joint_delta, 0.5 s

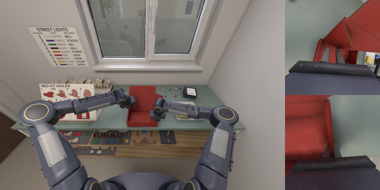R joints 26 63 62 98 -83 74 64, 514 -112 756, 17 0 -99, 0 -100 0, 9. L joints 25 47 60 99 -79 49 77, 572 77 873, 50 -25 -83, 14 -92 36, 20. Torso joints 389. Base. Head 0 40. Camera 56 0 1413, 76 0 -64, 0 -100 0

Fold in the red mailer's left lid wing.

R501508492500493494500491 L515475512533521507475501 T499 B500500500
